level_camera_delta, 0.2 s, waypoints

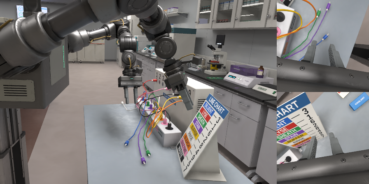R 186 227 725, 45 88 -13, -26 0 -96, 32. L -18 316 1016, 12 91 -41, -93 -4 -36, 32. Base. Camera 519, 1 25 97, 100 -5 0

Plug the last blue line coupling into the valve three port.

R500500500500500499500 L493608481496549496500 B500500500
